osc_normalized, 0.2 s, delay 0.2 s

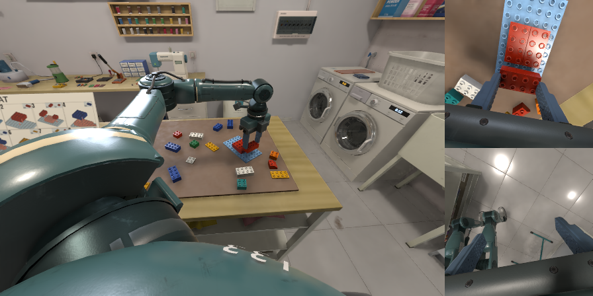R 302 -414 229, 0 0 -100, 0 -100 0, 110. L 504 306 79, -1 0 -100, 99 -16 -1, 57. Base. Head 45 41. Camera 89 59 459, 53 53 -66, 71 -71 0

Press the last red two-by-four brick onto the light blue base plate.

[0.000, 0.000, 0.000, 0.000, 0.000, 0.000, -1.00, 0.000, 0.004, -0.032, 0.000, 0.000, 0.000, 0.15, 0.000, 0.000, 0.000, 0.000, 0.000]
